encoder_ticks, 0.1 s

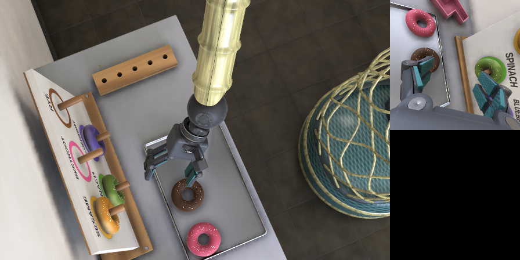R joints 120 12 28 104 32 16 -110, 831 1 133, 52 33 -79, 84 -37 40, 95. Torso joints 772. Camera 843 234 1428, -8 -24 -97, -95 32 0
3409,2181,2368,3230,2412,2231,793,95,772

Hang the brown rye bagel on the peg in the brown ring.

3397,2169,2376,3213,2471,2203,839,95,772
